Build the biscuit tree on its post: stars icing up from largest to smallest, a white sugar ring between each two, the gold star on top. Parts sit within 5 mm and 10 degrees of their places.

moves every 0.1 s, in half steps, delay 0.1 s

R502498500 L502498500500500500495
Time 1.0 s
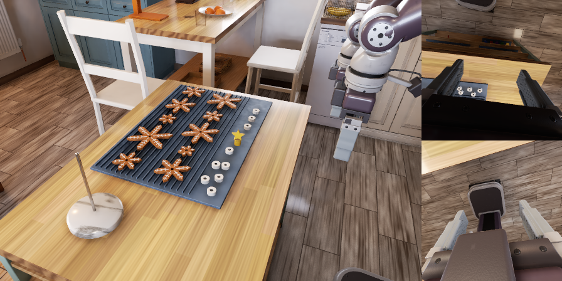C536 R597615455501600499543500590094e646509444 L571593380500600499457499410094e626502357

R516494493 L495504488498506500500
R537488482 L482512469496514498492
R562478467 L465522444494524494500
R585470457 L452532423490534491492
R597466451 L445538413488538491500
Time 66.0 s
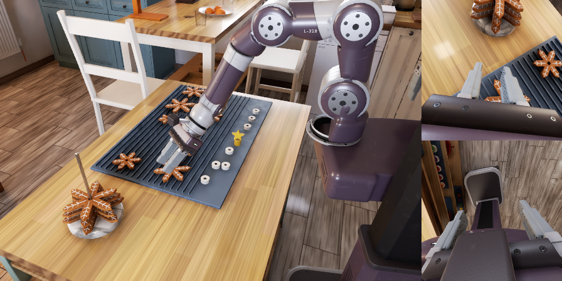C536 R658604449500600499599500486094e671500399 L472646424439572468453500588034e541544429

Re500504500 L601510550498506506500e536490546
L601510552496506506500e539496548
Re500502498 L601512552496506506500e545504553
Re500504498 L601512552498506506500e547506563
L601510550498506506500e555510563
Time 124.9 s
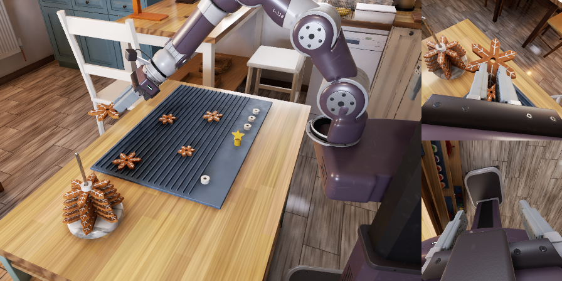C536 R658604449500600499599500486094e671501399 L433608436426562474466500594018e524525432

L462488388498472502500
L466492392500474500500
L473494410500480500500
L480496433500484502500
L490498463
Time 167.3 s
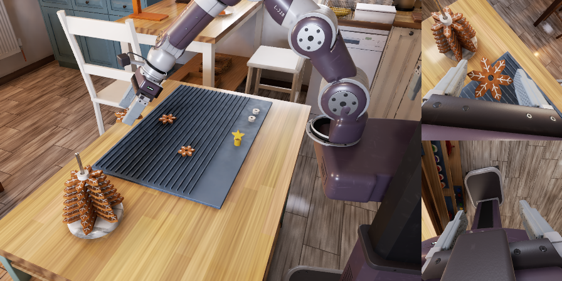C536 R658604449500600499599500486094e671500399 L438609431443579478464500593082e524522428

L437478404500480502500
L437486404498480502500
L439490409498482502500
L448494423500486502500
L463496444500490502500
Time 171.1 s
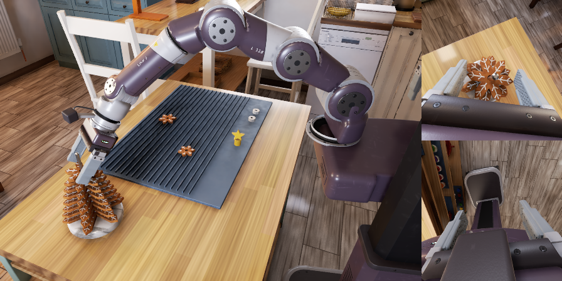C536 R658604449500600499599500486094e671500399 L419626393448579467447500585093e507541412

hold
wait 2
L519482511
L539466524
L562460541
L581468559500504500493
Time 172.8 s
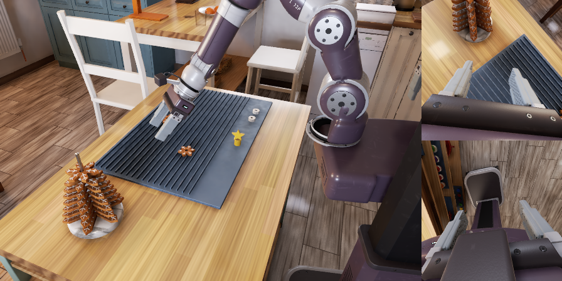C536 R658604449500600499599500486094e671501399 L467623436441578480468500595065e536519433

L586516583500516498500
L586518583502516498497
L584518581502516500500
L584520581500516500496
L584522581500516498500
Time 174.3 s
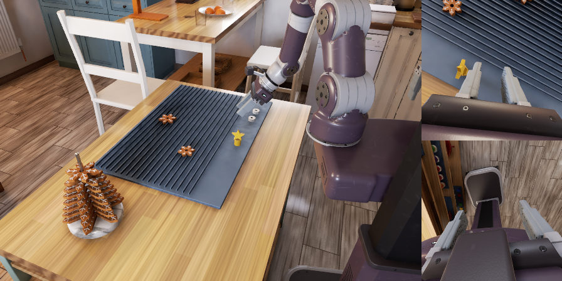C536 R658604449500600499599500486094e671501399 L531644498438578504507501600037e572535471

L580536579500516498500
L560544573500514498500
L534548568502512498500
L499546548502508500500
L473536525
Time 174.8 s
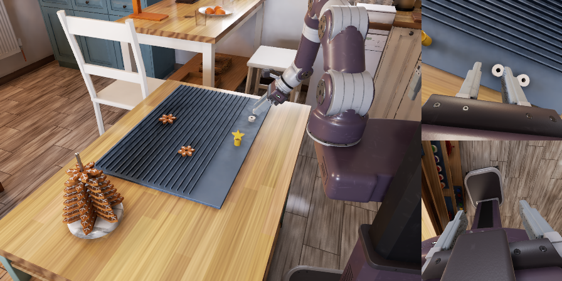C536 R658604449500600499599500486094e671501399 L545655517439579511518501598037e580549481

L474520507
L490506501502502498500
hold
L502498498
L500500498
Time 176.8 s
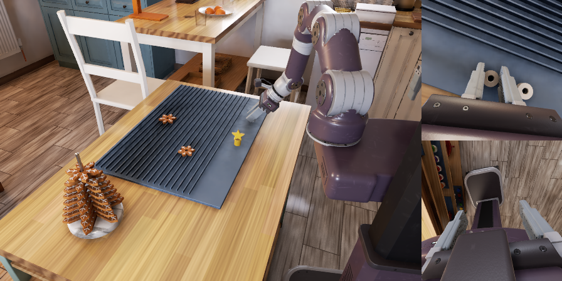C536 R658604449500600499599500486094e671501399 L539664519440579511519500598027e576556483

hold
hold
L498472496502500500496
L491446489
L472436466500494500500
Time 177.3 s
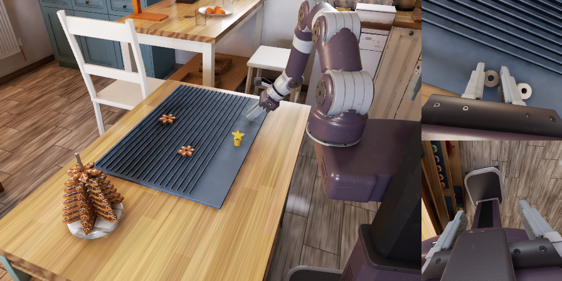C536 R658604450500600499599500486094e671501399 L538659519440579512519499598027e575551481

L449440441498488502500
L432448424498486502500
L426456420500486500500
L424460418500484500500
L425460416500484502500
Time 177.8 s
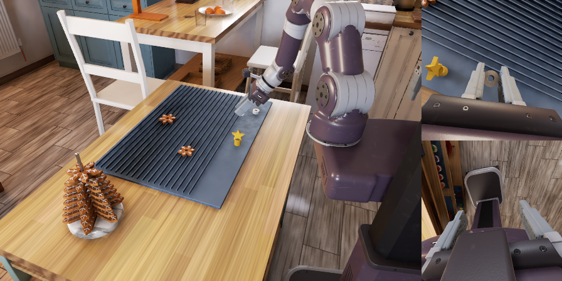C536 R658604449500600499599500486094e671501399 L522646501439579506508499600027e564537471

L425458414498484502500
Re500500498 L425458416498484502500e450460455
L425458416498484502500e450462453
L425460416500484502500
L425460416500484500500
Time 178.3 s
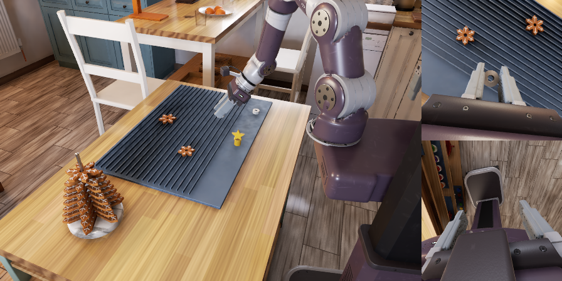C536 R658604449500600499599500486094e671501399 L502636480439579497495500600027e552527458

L427458416498484500500
L427458416498484502500
L427458416500484502500
L425458416500484502500
L425458416498484502500
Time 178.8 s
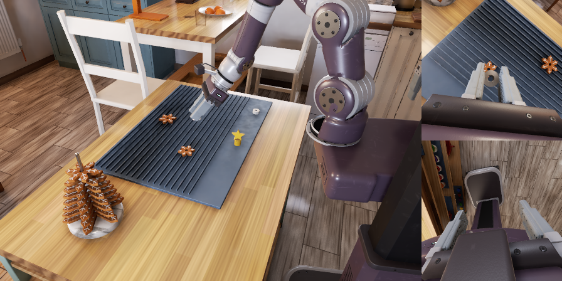C536 R658604449500600499599500486094e671501399 L483626459440579489482499598027e543520443

L426458418498484500500
L426458418500484500500
L427458416500486502500
L427458416498486502500
L426458418498484502500
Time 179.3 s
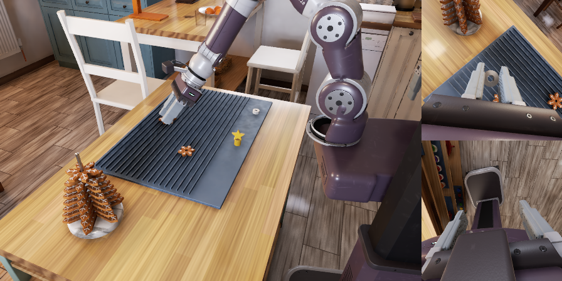C536 R658604449500600499599500486094e671501399 L464616438442579481469500595027e536516431

L426460418500484502500
L425464416500486502500
L425468416500486500500
L425474416498486500500
L423480414498486502500
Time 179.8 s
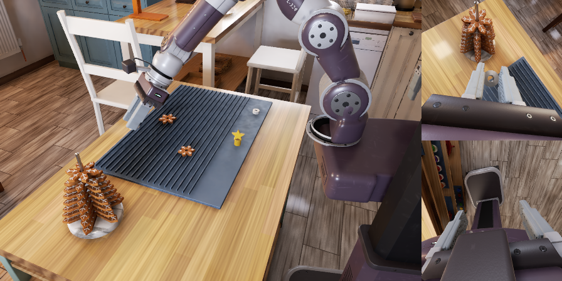C536 R658604449500600499599500486094e671501399 L444608417445579474457500590027e528517422

L423486414500486502500
L424490418500486502500
L438494430500490502500
L453496447500492502500
L476496471
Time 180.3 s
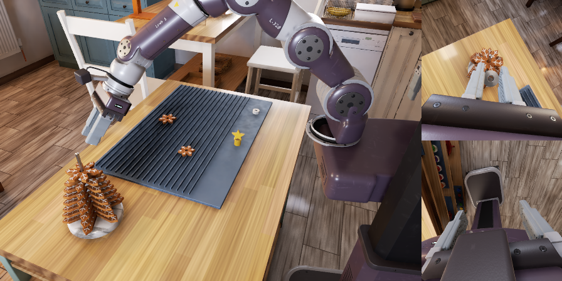C536 R658604449500600499599500486094e671501399 L427606398448579468448500585027e517526414

hold
L500496500
hold
L500500500
L492502496
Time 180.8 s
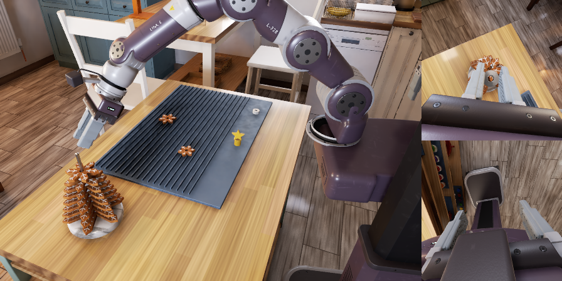C536 R658604449500600499599500486094e671501399 L425606397448579468447500585027e516527414

L484502491
L479504487
L479506487
L483508489
L488508493
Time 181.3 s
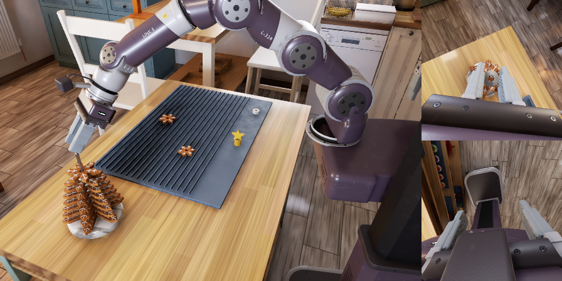C536 R658604449500600499599500486094e671501399 L420608394448579468447500585027e512532412

L494512496
L500516498
L502526500
L504534500
L502544500
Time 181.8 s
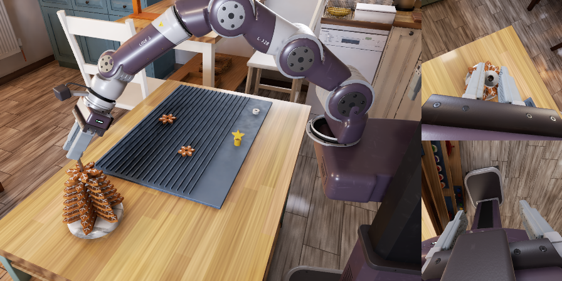C536 R658604449500600499599500486094e671501399 L419614393448579468447500585026e510535412

L500546500
L502540500498500500496
L502530498
L502516500500500502500
L502506500500500502511
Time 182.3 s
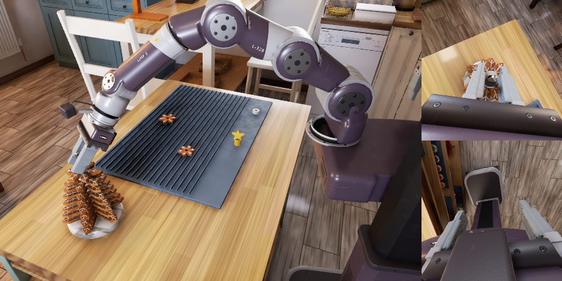C536 R658604449500600499599500486094e671501399 L419624393448579467447500585026e507540412

L502502500500500500500
hold
hold
L502496500
hold
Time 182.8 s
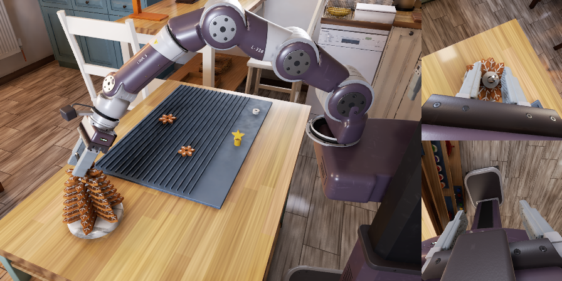C536 R658604449500600499599500486094e671501399 L419624393448579467447500585037e507540412

hold
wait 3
L504498504
hold
hold
hold
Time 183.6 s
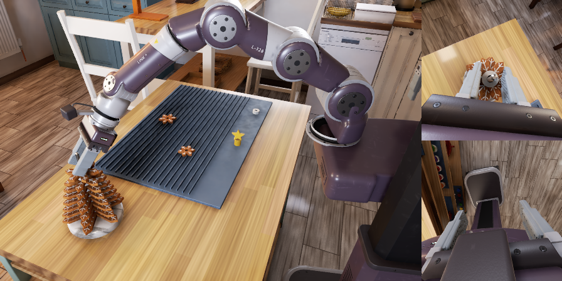C536 R658604449500600499599500486094e671501399 L419624393448579467447500585037e507540412

L519480511
L537466524500500500503
L558462545500502500500
L568474566500506500506
L561496586500514500500
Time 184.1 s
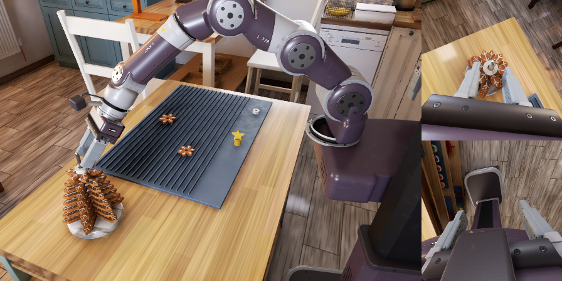C536 R658604449500600499599500486094e671501399 L427619400447579468448500586045e515530416

L545520601500522500507
L534532608500524498500
L532534610500526498507
L532532610502526500500
L532530608502526500506
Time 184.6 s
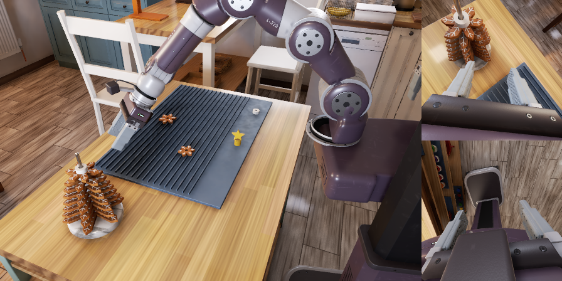C536 R658604449500600499599500486094e671501399 L438624426442579478466501594059e519530428

L532530608502528500500
L532532608500528500507
L532532608500526500500
L532530608500526500506
L532532608502528498500
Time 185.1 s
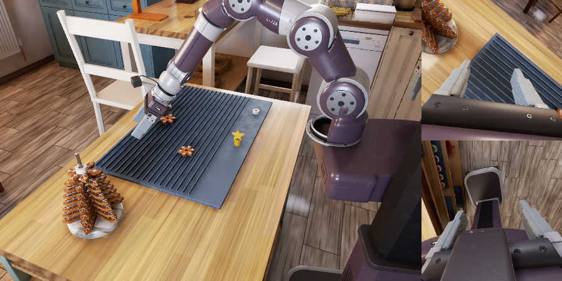C536 R658604449500600499599500486094e671501399 L446633454439578492489501599078e522535440

Re500502500 L532532608502528498503e503524550
L532530606502526500500
L532530606502526500500
L532530608502526500500
L532530608500528500500
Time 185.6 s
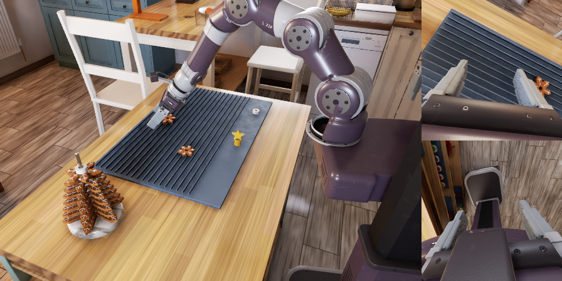C536 R658604449500600499599500486094e671501399 L454642482439579507512500599081e524542453

L532528608500528500500
L530528606502526500500
L519536599502524500500
L503542588502520500500
L485540561502514500500
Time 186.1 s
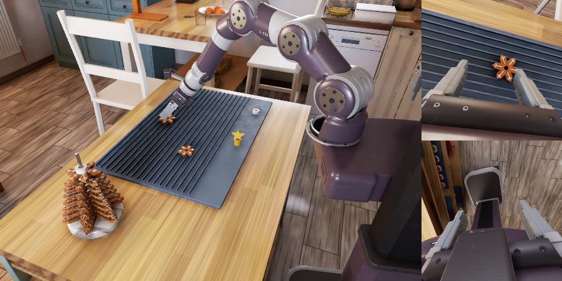C536 R658604449500600499599500486094e671501399 L461651509443579520534501594081e526555466

L472534535
L477518513
L490504501502500502500
hold
hold
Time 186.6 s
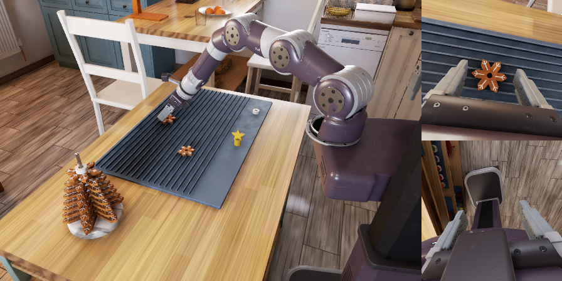C536 R658604449500600499599500486094e671501399 L456658516443579523538500592081e524562467

L496510500
L492522502500498500500
L494524502
L498516500
hold
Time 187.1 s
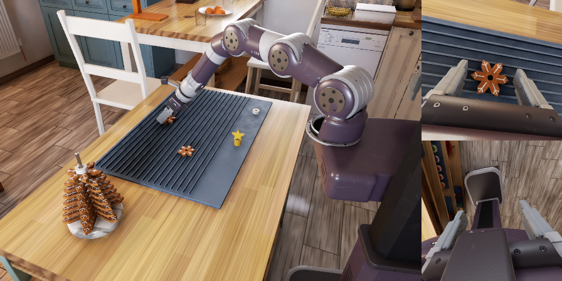C536 R658604449500600499599500486094e671501399 L455662516443579523537500593081e523567468

L502500498
hold
L500498498500500500488
hold
hold
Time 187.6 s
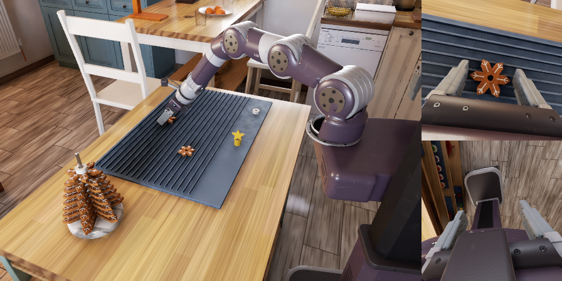C536 R658604449500600499599500486094e671501399 L455663516443579523537500593071e523568468

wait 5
L502496496
hold
hold
hold
L500472494500500500496
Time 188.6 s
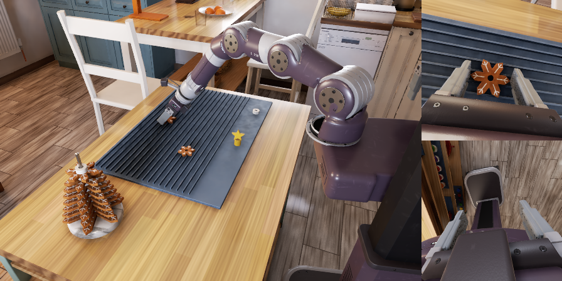C536 R658604449500600499599500486094e671501399 L455662516443579523537500593071e523567468

L499446488500498500500
L490428461500490500500
L482428431500484500500
L477432409500478500500
L474436398500474500500
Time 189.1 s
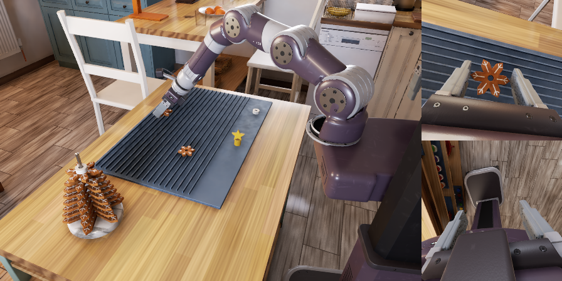C536 R658604449500600499599500486094e671501399 L451647504441579518528500596070e522552462

L472440396498472500500
L472440396498474500500
L474442396498474500500
L474442394500472500500
L472440396500472500500
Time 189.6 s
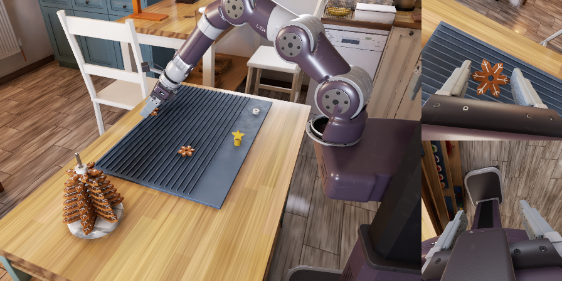C536 R658604449500600499599500486094e671501399 L444632478438579503505500600070e521538449

L472440396500474500500
L472440396498474500500
L474440396498472500500
L474442398498472500500
L474444398500474500500
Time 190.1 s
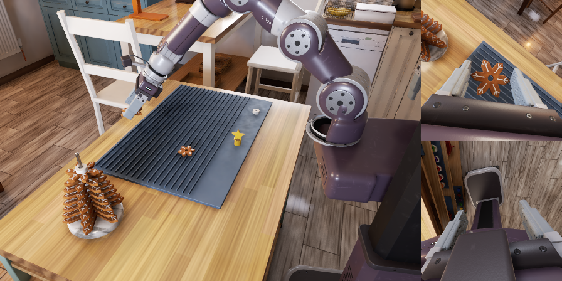C536 R658604449500600499599500486094e671501399 L436617452439579489481500598070e521528437

L472450394500474500500
L470454392500474500500
L470464390498474500500
L470472388498476500500
L470482388500476500500
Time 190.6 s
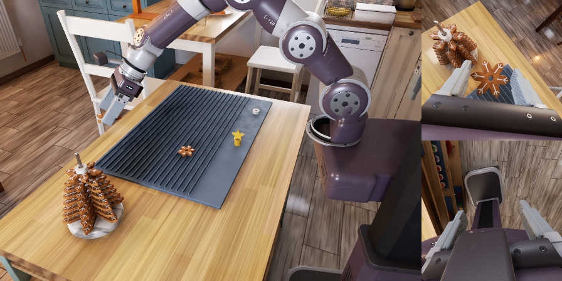C536 R658604449500600499599500486094e671501399 L428607424444579475460500592070e519526425

L472490390500478502500
L477494409498482502500
L484496433498486500500
L492496464
hold
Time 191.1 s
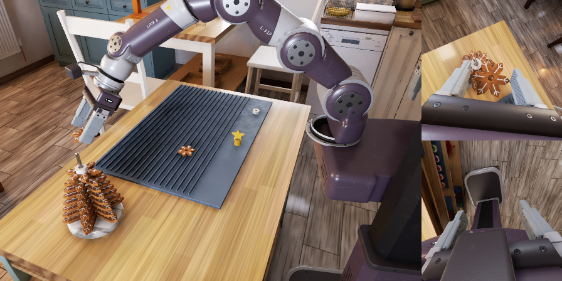C536 R658604449500600499599500486094e671501399 L422606404448579468447500585070e514530417

L502496500500500502500
hold
L502498502
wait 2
L502498502
L502498504
hold
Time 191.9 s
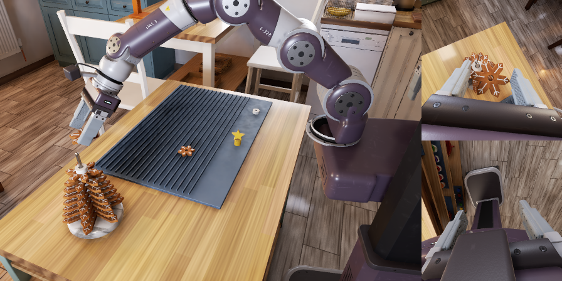C536 R658604449500600499599500486094e671501399 L422606404448579468447500585070e514530417

hold
hold
L501500488
L497500478
L496502470
